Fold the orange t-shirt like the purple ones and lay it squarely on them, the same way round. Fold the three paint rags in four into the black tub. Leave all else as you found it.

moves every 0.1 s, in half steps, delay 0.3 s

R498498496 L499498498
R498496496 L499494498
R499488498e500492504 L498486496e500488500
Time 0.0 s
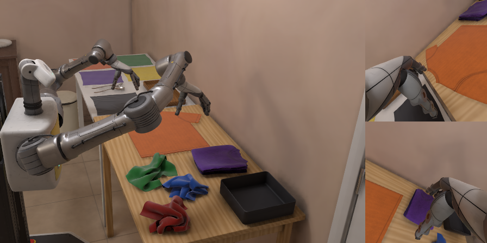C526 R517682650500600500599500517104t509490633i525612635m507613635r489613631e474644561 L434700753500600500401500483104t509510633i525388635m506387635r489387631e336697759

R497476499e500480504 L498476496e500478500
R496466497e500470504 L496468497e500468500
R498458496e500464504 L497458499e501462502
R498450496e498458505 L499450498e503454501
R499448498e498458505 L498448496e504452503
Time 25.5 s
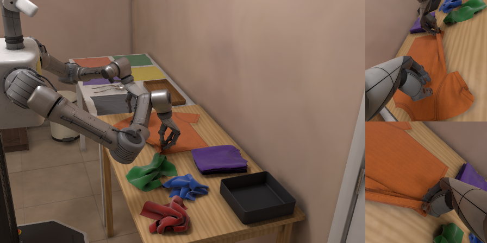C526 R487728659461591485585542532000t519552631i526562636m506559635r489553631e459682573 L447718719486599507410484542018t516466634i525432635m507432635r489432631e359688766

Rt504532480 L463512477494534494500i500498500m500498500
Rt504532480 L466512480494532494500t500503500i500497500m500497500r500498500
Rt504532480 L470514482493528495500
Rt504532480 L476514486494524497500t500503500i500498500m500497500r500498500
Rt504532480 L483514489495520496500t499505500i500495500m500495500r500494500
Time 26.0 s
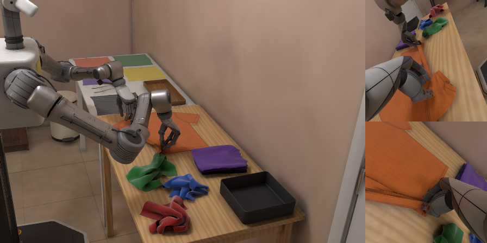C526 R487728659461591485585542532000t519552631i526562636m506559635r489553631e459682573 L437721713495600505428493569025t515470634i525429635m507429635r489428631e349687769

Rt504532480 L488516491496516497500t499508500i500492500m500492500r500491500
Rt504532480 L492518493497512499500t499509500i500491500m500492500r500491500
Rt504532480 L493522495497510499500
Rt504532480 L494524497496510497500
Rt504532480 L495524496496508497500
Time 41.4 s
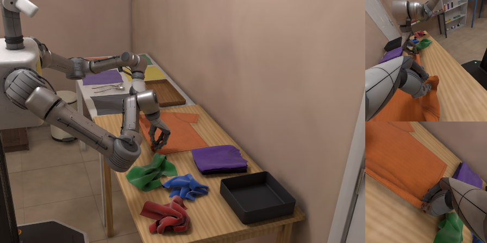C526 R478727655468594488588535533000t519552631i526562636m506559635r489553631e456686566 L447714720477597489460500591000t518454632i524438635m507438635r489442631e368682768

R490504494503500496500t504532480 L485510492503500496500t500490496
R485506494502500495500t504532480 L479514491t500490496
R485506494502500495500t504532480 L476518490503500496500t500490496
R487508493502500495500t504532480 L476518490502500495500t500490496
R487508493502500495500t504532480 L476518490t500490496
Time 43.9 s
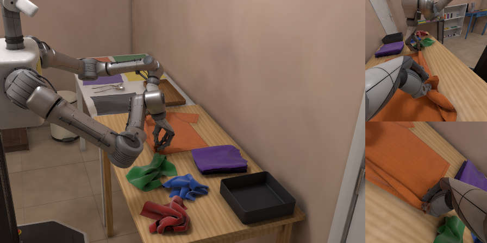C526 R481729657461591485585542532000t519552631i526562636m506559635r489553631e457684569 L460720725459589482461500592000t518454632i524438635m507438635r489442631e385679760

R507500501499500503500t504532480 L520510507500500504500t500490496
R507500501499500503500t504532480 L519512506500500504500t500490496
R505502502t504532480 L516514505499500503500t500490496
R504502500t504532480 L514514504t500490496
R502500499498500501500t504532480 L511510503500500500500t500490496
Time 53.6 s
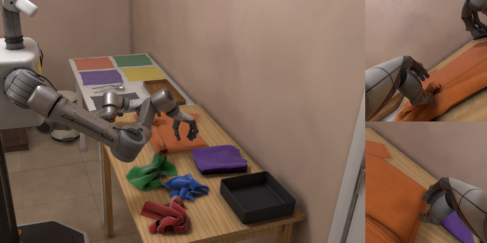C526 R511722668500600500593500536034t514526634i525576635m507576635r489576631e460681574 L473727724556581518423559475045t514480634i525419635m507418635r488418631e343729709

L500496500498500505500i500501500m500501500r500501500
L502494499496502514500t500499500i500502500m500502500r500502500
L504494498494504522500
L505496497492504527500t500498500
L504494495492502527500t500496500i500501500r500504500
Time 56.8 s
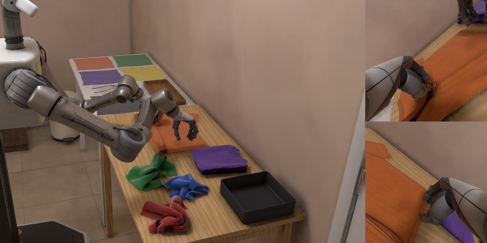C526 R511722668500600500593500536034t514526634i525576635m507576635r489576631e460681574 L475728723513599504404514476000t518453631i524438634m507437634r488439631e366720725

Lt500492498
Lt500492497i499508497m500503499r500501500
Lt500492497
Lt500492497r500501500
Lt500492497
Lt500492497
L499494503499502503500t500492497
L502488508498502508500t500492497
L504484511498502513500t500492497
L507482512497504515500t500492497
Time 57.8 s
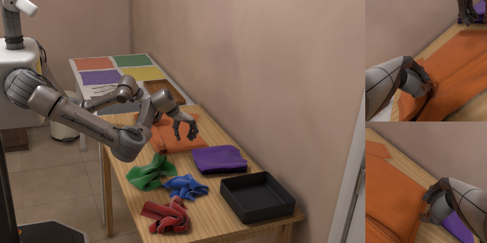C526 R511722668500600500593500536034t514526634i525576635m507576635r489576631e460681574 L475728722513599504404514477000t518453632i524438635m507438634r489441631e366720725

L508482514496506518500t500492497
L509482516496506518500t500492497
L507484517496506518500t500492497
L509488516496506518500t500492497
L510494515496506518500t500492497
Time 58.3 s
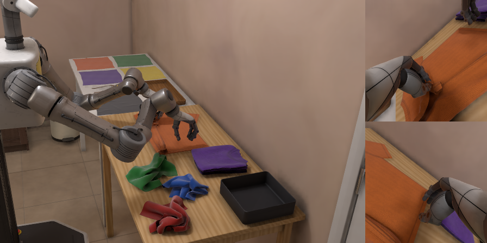C526 R511722668500600500593500536034t514526634i525576635m507576635r489576631e460681574 L476725726500600500402500480000t518453632i524438635m507439634r489441631e373715729

L510498515499506519500t500492497
L513500516499508519500t500492497
L513502516497508520500t500492497
L514504517497508520500t500492497
L515504515499510519500t500492497
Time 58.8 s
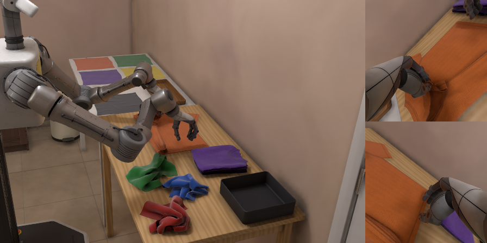C526 R511722668500600500593500536034t514526634i525576635m507576635r489576631e460681574 L479723731482598498403482486000t518453632i524438634m507439634r489441631e383707734

L514504513500508516500t500492497i499508498
L513502511499508514500t500491497
L509502509500506512500t500491496
L506502506500504509500t500490496i499508497m499503499r500501500
Lt500490496
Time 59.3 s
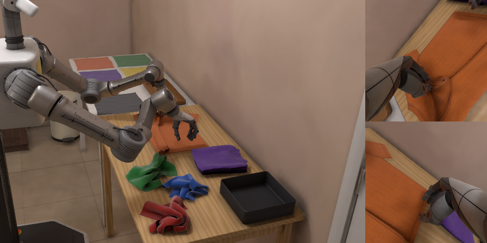C526 R511722668500600500593500536034t514526634i525576635m507576635r489576631e460681574 L482725735464593498407464494000t518453632i524438635m507439634r489441631e393699736

Lt500490496
Lt500490496
Lt500490496
Lt500490496
Lt500490496
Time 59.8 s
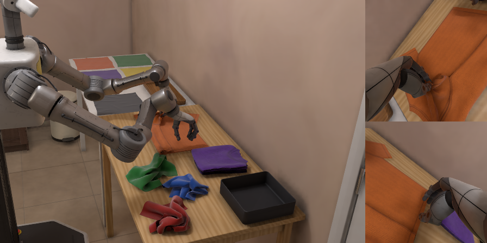C526 R511722668500600500593500536034t514526634i525576635m507576635r489576631e460681574 L483726736459591499409459497000t518453632i524439635m506440634r489442631e398695736

L499500498t500490496
L499504498t500490496
L499508498t500490496
L500512500t500490496
L503512501t500490496
L503510501t500490496
L503506501501500497500t500490496
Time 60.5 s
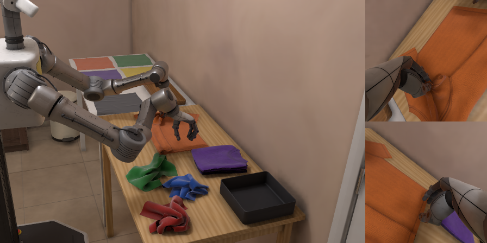C526 R511722668500600500593500536034t514526634i525576635m507576635r489576631e460681574 L484727736459591499409459497000t518453632i524439635m506440634r489442631e397695736

L503504501501500493500t500490496
L503502501500500488500t500492497
L502502504499500482500t499500500i500503499m501499501r500497500
L505500504500500479500t498508502i500497500m501495501r500493500
L506500506501500477500t497514502i501492500m500491501r500490500
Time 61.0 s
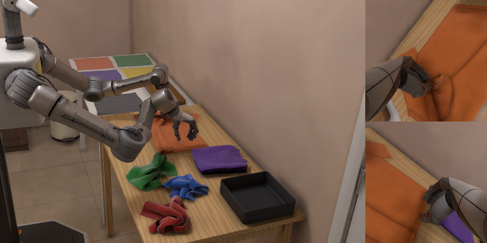C526 R511722668500600500593500536034t514526634i525576635m507576635r489576631e460681574 L485730737462593499407462497000t518453632i524439635m506440634r489442631e397696735

L507500505501500477500t498510502i501495501m500496501r500495500
L507502508502500478500t499508501i500495501m500496501r500495500
L508500507501500481500t500503500i500498500m500499500
L509500509501500486500t499505500i500495500m500495500r500494500
L512498509500500488500t500501500i500499500m500499500r500498500
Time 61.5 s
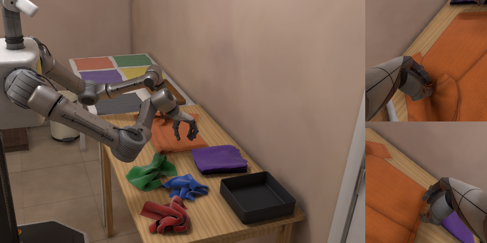C526 R511722668500600500593500536034t514526634i525576635m507576635r489576631e460681574 L488731738481598500402481497017t516466634i525433635m506433635r488433631e390701736

L512498509500500488500t499503500i500497500m500496500r500496500
L513498511500500488500m500498500r500498500
L514500513499500489500t499504500i500496500m500496500r500496500
L515498510500500491500t500502500i500498500m500499500r500499500
L515498508501500493500t500503500i500497500m500497500r500497500
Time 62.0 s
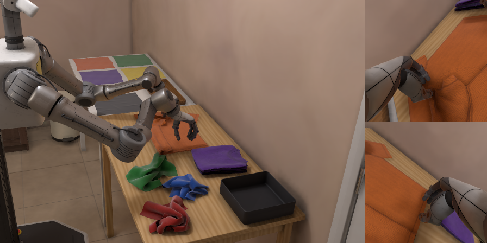C526 R511722668500600500593500536034t514526634i525576635m507576635r489576631e460681574 L492731741494600500400494497026t515470634i525428635m506428635r488427631e386703736

L519494506502500495500r500498500
L519488506500500496500t500503500i500498500m500497500r500498500
L520478503500500496500i500498500r500499500
L520470503t500502500i500498500m500498500r500498500
L522464502501500497500t500502500i500498500m500498500r500498500
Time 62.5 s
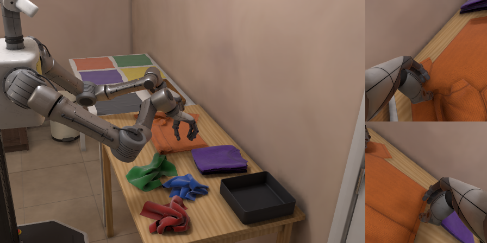C526 R511722668500600500593500536034t514526634i525576635m507576635r489576631e460681574 L497731744500600500400500497034t514474634i525424635m507424636r488423631e387703737

L520460503501500497500r500498500
L518464504501500497500t500502500i500499500m500499500
L513472502i500499500
L507480501
hold
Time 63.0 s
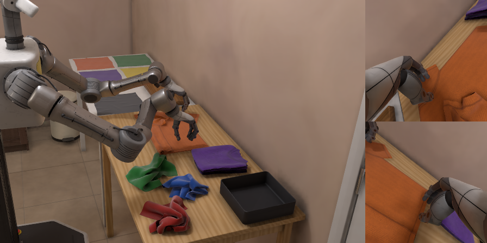C526 R511722668500600500593500536034t514526634i525576635m507576635r489576631e460681574 L503723745503600500400503497040t514477634i525421635m507421636r488421631e393698737

hold
hold
R508498502 L507498501
R520500507t500499500r500501500 L516498505500504500500m500499500r500499500
R531500511 L523500508500508500500
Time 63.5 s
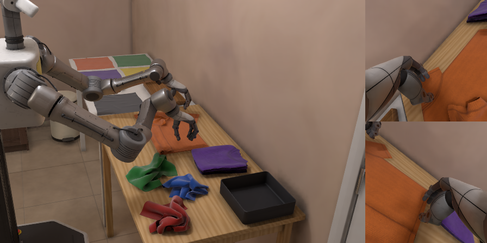C526 R511722668500600500593500536034t514526634i525576635m507576635r489576631e460681574 L505720746503600500400503497041t514478634i525420635m507421636r488420631e395696738

R536502512e509484525 L526504511501508502500
R540500515 L532502512501508502500
R540502515i500501500m500501500 L534504511500510500500t500501500i500499500
R540502515 L532504512500510500500
R539504513 L529506512501510502500
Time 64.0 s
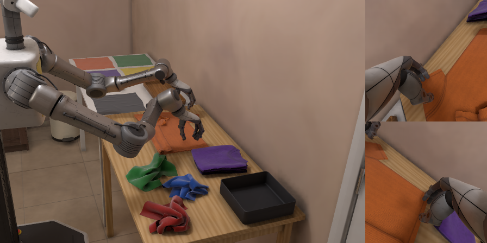C526 R519723671500600499593500536035t514525634i525576635m507576635r489577631e461678578 L511721748502600500400502503042t514478634i525420635m507420636r488419631e400691738

R534504513 L527506508501508502500
R531506511 L524506507500506500500
R522506506 L516506505500506500500
R513506502 L508506502502504499500
R503510501 L502510499502504499500
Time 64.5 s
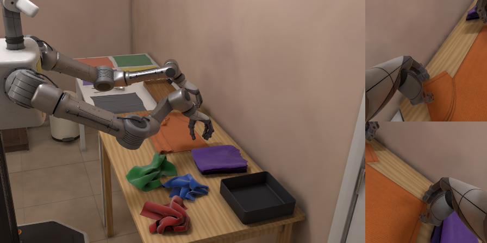C526 R529725675499600499593501536036t514525634i525577635m507577635r489577631e462675587 L520723752500600500401500511043t514479634i525420635m507420636r488419631e409681736

R498514501 L499514498
R497518499 L496522497
R499520498 L496526497
R498522496 L496524497499502498500
R498520496 L496522497
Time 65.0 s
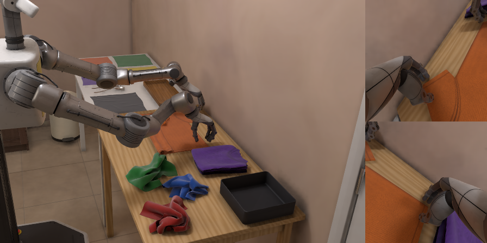C526 R532728676500600500593500536036t514525634i525577635m507577635r489577631e461675591 L522727753500600500401500515043t514479634i525420635m507420636r488419631e414677734

R497516499 L496518497
R497512499 L496512497
hold
Rt500499500
R499504498
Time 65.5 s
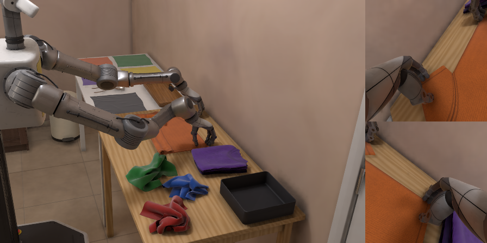C526 R532734676500600500593500536036t514525634i525577635m507577635r489577631e460678592 L522733753501600500401501516043t514479634i525420635m507420635r488419631e414677732

Lm500499500
Rt500501500i500499500m500499500r500498500 Lt500498500i500502500m500502500r500502500
R496502497t500504500i500498500r500496500 L494502497t500495500r500505500
R494502497t501511498i499495499m500497499r500495500 L492502498t501488498i499506499m500503499r500506500
Rt501517496i499491498m500495499r500496500 L490502499t501482496i499509498m500505499r500505500
R496502497t501516496i499491498m500495499r500497500 L490502499t501484496i499509498m500505499r500503500
R495502498t500510498m500496500r500497500 Lt500490497i500507499m500505499r500503500
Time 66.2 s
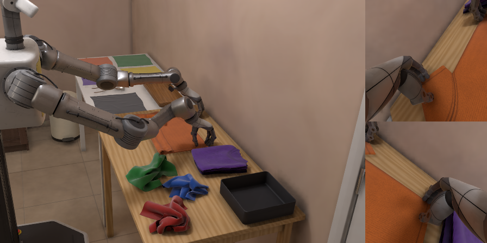C526 R532734676500600500593500536033t515526634i525575635m507576635r489574631e460678592 L522734753501600500401501516039t514477634i525421635m507422635r488423631e414677732

R494500497t499505499i500496500m500497500r500497500 L491500500t499494499i500505500m500504500r500503500
R494498497t499504499i500496500m500497500r500496500 L490500499t499496500i500504500m500503500r500503500
R494500497t499504499i500496499m500497500r500496500 L490500499t499496500i500504500m500503500r500504500
R494500497t499504499i500496499m500496500e501496502 L490500499t499496499i500504499m500504500r500504500
Rt499504499r500497500e503492501 Lt499495499i500505499m500504500r500504500
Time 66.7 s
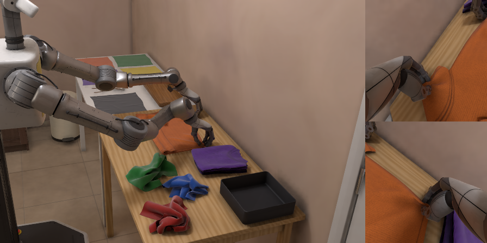C526 R531734676500600500593500536007t518544630i524565634m507569634r489569631e460679591 L521734753501600500401501516011t517458630i524433634m507429634r488429631e413679733

R495498496t499503499i500497500 L493500499t499495499m500504500r500503500
R495500496t499504499i499496499m500498500r500498500 L491500500t499495499i499505499r500502500
R495500496t499504499m500497500r500498500 L490500499t499495498i499505499m500503500r500503500
R494500497t499505499i499496499 L490500499t499495499
R494500497t499505499i500495499r500498500 L491500500t499495499i500505499r500502500
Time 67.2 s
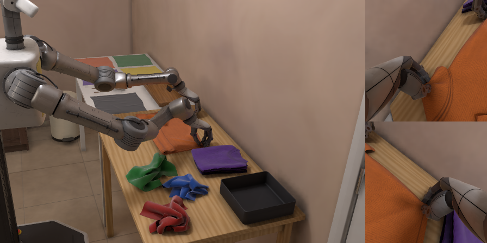C526 R530734675500600500593500536001t518546630i524563634m507565634r489564631e460678590 L520734753501600500401501516002t518454631i524437633m507434634r488435631e411681733

Rt499505498m500497499 L491500500t499495498m500503500r500502500
R495500498t500506498i500494498r500498500 L491500500t500494498i499506499r500502500
R494500497t500506498i499494498 L491500500t500494497m500503499r500502500
Rt500506498 Lt500493498i499506498m500503499
Rt500506498 L496500500501500502500t500492497r500501500
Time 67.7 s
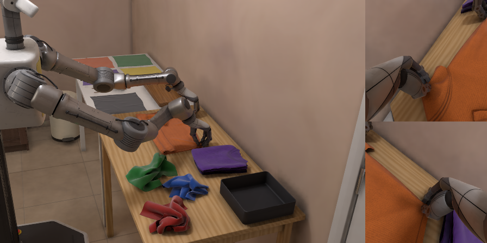C526 R529734675500600500593500536000t518547631i524562634m507564634r489561631e460679589 L518734753501600500401501516001t518454631i525437634m507436634r488438632e410682734

Rt500506498m499497499 Lt500492497
Rt500506498i499493498 Lt500492497i499506498m499503499r500501500
Rt500506498 Lt500492497
Rt500507497r500499500 Lt500492497
Rt500507498 Lt500492497
Rt500507498 Lt500492497
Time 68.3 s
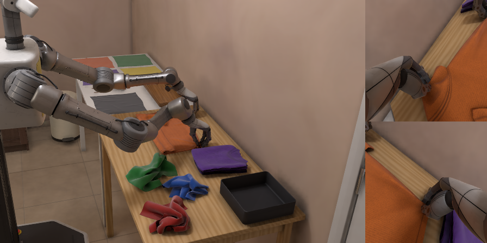C526 R529734675500600500593500536000t518547631i524562634m506563634r489560631e460679588 L518734753500600500401500516000t518454631i524438634m506437634r488440632e409682735

Rt500507498m500497500 Lt500492497
R497498499502500499500t500508497i499492498m500496499 L495494498499498498500t500492497
R497496499503500496500t500508497r500499500 L492486498500498496500t500492497
R495492498502500495500t500508497 L489478497500496496500t500492497
R494488497503500494500t500509497i499492497m500496499r500499500 L487474493499494494500t500492497i500507498m500503499
R494488497502500492500t500509497r500499500 L485470492500494491500t500492497
R494488497504500491500t500509497 L483470493499494489500t500492497i499507498
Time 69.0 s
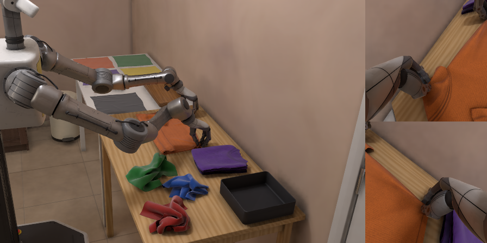C526 R529734675502600501593498536000t518546632i524562635m506562634r489559631e460679587 L517732753502600500401502515000t518454631i524438634m506438634r488441632e407684735

R494488497504500491500t500510496i499491497m500496498r500499500 L483470493499494489500t500492497r500501500
R494490497504500491500t500510496 L482472492498492492500t500492497
R493492495503500489500t500510496m500495498 L479474491500492491500t500491497m500503499
R493492495503500489500t500510496 L476476490499490489500t500491497
R493492495503500489500t500510496 L474476489498490488500t500491497
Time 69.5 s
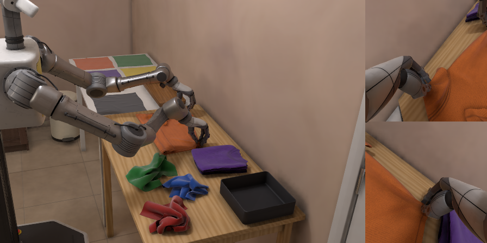C526 R528731675510599504593489535000t518547632i524562635m506562635r489557631e459681584 L514725752511599500401511509000t518454632i524438635m506438634r488441632e400691738

R491494496505500488500t500510496 L470476487500490487500t500491497i499508497e464528501
R490496494505500488500t500510496 L466478487500488488500t500491497m500504499e462530498
R490494494505500488500t500510496 L463480486500488488500t500491497r500501500
R490496494505500488500t500510496 L465486485500488487500t500491497
R489498497507500487500t500510496 L467490486501488486500t500491496
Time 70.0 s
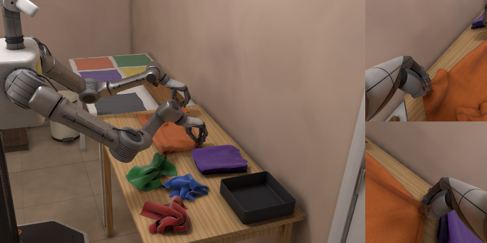C526 R526729674520598507591479535000t518546632i524562635m506561635r489557631e457685580 L507718749522598501402522499000t518454632i524438635m506438634r488441632e390699738

R489498497506500485500t500510496 L466496484502488487500t500490496r500501500
R490500494504500486500t500510496 L466500484502488487500t500490496i499509497
R490500494504500486500t500510496 L466502487501488486500t500490496
R488500495506500485500t500510496 L465504485501490486500t500490496
R488498495507500487500t500510496 L466504484502490487500t500490496
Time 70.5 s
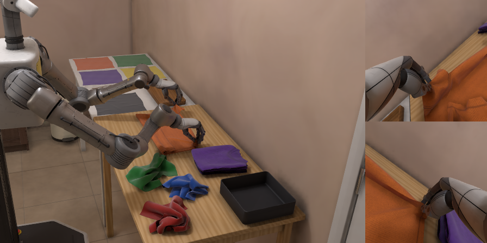C526 R525728673532594512588466533000t518547632i524562635m506561635r489557631e454689576 L498715746534594505407534488000t518454632i525438635m506439635r488443632e379710734

R488500495507500487500t500510496e491512491 L469504485504488486500t500490496
R491500496505500488500t500510496 L470506487504488486500t500490496
R490500494505500488500t500510496 L472508486503488489500t500490496
R490500494505500488500t500510496 L473510488503488489500t500490496e472524461
R491500496505500488500t500510496 L473512488505490488500t500490496e469520469
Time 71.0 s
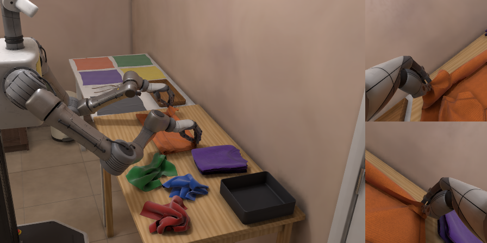C526 R522728673543589517583454531000t518547632i524562635m506561635r489557631e451694572 L490716743545589511414547479000t518454632i525439635m506439635r488443632e368719724

R492500498503500489500t500510496 L473514488505490488500t500490496e466516475
R492502498503500489500t500510496 L475516488503488489500t500490496e467514477
R491502496503500489500t500510496 L478518489504488491500t500490496e470512475
R491502496504500491500t500510496 L481518490504492491500t500490496e476512472
R494500497503500494500t500510496 L486516492503494494500t500490496e481508478
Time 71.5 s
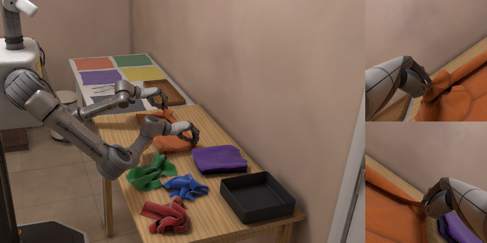C526 R521728672552583520578444529000t518547632i524562635m506561635r489557631e447698570 L483719740553583519422556472000t518454632i525439635m506439634r488443632e358726714

R496500497502500495500t500510496 L490512494503494496500t500490496e489504488
Rt500510496 L494504497t500490496
Rt500510496 Lt500490496
Rt500510496 Lt500490496
Rt500510496 Lt500490496
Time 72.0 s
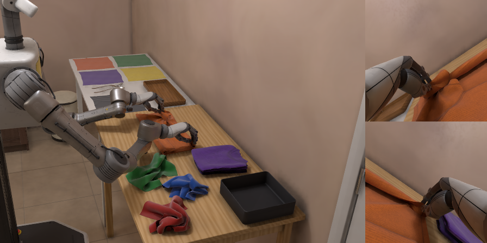C526 R519729671558579521574438528000t518547632i524562635m506561635r489557631e445700569 L480723738556579525428561468000t518454632i525439635m506439634r488443632e352729708

Rt500510496 Lt500490496
Rt500510496 Lt500490496
R498496501t500510496 Lt500490496
Rt500510496 Lt500490496
Rt500510496 Lt500490496
Rt500510496 Lt500490496
Rt500510496 Lt500490496
Rt500510496 Lt500490496
R497498499t500510496 L496500497499500498500t500490496
Rt500510496 L494502497t500490496e497500506
R495500498t500510496 L491502496500498500500t500490496e492500511
R495500498t500510496 L487504493t500490496e490500507
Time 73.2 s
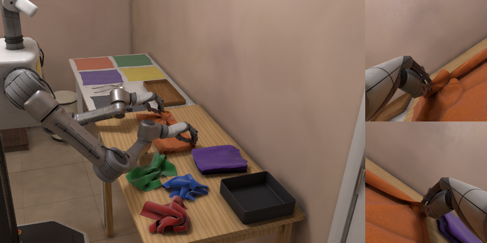C526 R519729671558579521574438528000t518547632i524562635m506561635r489557631e445700569 L480723738556579525428561468000t518454632i525439635m506439634r488443632e352729708

R495500498t500510496 L485506492500498500500t500490496e487500505
R494500497t500510496 L485506492499496498500t500490496e487500505
R494500497t500510496 L485506492t500490496e488500507
R494500497t500510496 L485506492500498500500t500490496e489500508
R494500497499500503500t500510496 L488504495500498504500t500490496e495498512
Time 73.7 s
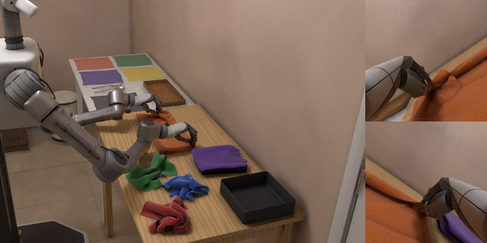C526 R519729671558579521574438528000t518547632i524562635m506561635r489557631e445701569 L477725737556579526428562467000t518454632i525439635m506439634r488443632e348729709

R494500497498500508500t500510496 L490502494498500508500t500490496e502496517
R495498496495500516500t500508497i499492497m500496498 L491500496492500515500t500492497i498507497r500499500
R495498496492500523500t499501499i500496498m501499499r500503500 L492498498487500523500t499499500i499503499m501500500r500496500
R495496498488500529500t498492502i500502500m501503500r500508500 L495496498487502530500t498508502i500498500m500496501r500492500
R495496498487500534500t498486502i501508500m500508500r500512500 L495496498484504534500t498514502i500493501m500492501r500491500
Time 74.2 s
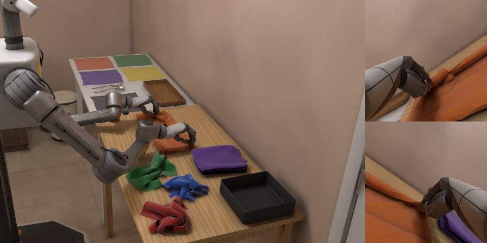C526 R517730671556580521575441528000t518547632i524562635m506561635r489557631e444701568 L474727735553580526428559465000t518454632i525439635m506439634r488443632e345729712

R495496498486500537500t498490502i501505501m500504501r500506500 L492496498484504534500t498510502i500495501m500496501r500495500
R494496497487500534500t499493501i500505501m500505501r500505500e533460519 L491496496484504534500t499507500i500495500m500495500r500495500
R491496496488500532500i500502500m500502500r500502500 L491496496486504533500t500502500i500499500m500499500r500498500
R489496497488500532500t499495500i500505500m500505500r500505500 L488498495488506532500t499504500i500496500m500496500r500495500
R488496495488500532500t500499500i500501500m500501500r500501500 L485498494488506532500t500502500i500498500m500498500r500498500
